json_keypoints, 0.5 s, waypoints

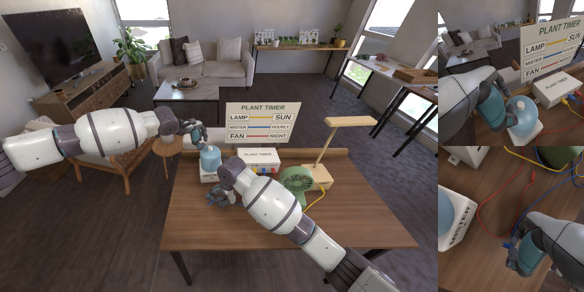R 544 70 41, -4 73 -69, 0 -69 -73, 0, tips 24 44 132, 27 68 135, 9 55 78. L 747 118 209, -4 -42 -91, -100 7 1, 9, tips 24 -37 133, 26 -80 135, 8 -54 93. Base. Camera 121 6 750, 75 5 -66, 7 -100 0
{"right": {"points": [548.2, -17.0, 123.1, 543.6, 77.1, 48.1, 543.7, 63.4, 33.5], "thumb": [23.6, 43.9, 131.9], "index": [27.5, 68.1, 134.7], "middle": [8.8, 55.4, 78.2]}, "left": {"points": [751.5, 167.8, 317.8, 732.2, 118.7, 209.0, 761.6, 116.5, 208.8], "thumb": [23.8, -37.1, 133.1], "index": [26.0, -79.7, 135.3], "middle": [8.2, -54.3, 93.3]}, "base": [0.0, 0.0, 0.000]}

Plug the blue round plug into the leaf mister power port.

{"right": {"points": [598.9, -13.7, 116.8, 593.9, 79.9, 41.2, 594.3, 66.1, 26.7], "thumb": [27.3, 62.0, 122.8], "index": [31.7, 50.1, 123.5], "middle": [8.8, 55.4, 78.1]}, "left": {"points": [750.1, 164.8, 294.5, 735.3, 115.6, 185.5, 757.5, 113.9, 185.5], "thumb": [23.8, -41.7, 133.1], "index": [26.2, -72.7, 135.4], "middle": [8.0, -54.5, 92.5]}, "base": [0.0, -0.1, 0.000]}
